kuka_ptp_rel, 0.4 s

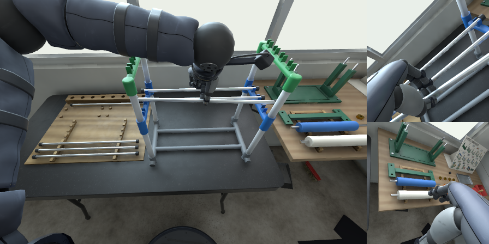R joints 101 97 -70 130 -103 96 -124, 381 -440 343, 0 0 -100, 88 -48 0, 96, tips 15 -12 123, 21 106 124, 4 106 125, -13 107 122, -28 104 102. L joints 116 15 -100 107 76 -83 95, 497 -25 305, 0 0 -100, -100 -3 0, 6, tips 15 -35 125, 24 -56 125, 5 -55 125, -10 -42 56, -22 -42 51. Torso joints 641. Base. Head 6 49. Camera 128 7 610, 66 6 -75, 10 -100 0

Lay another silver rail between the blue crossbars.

L: PTP_REL {A1 -1.08, A2 -1.09, A3 -1.23, A4 0.04, A5 -1.18, A6 -1.25, A7 4.29}
L: GRIP(0.0)
